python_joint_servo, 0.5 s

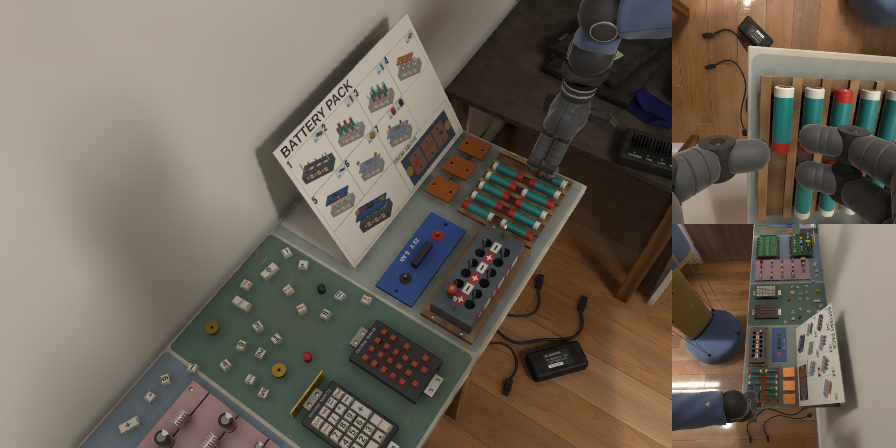R joints 97 41 -120 86 -61 16 16, 823 -316 49, -8 15 -99, -49 86 17, 20, tips 0 -22 158, 15 20 160, -15 20 160. Torso joints 770. Base. Camera 227 318 1092, 53 -15 -83, -40 -91 -9
arm.servo_j([1.686, 0.714, -2.101, 1.501, -1.067, 0.272, 0.284])
arm.gripper.move(0.020)
arm.move_thumb(0.000, -0.022, 0.158)
arm.move_index(0.015, 0.020, 0.160)
arm.move_middle(-0.015, 0.020, 0.160)
torso.move(0.770)
base.move(0.000, 0.000, 0.000)

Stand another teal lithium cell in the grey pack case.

arm.servo_j([1.637, 0.702, -2.101, 1.475, -1.037, 0.253, 0.266])
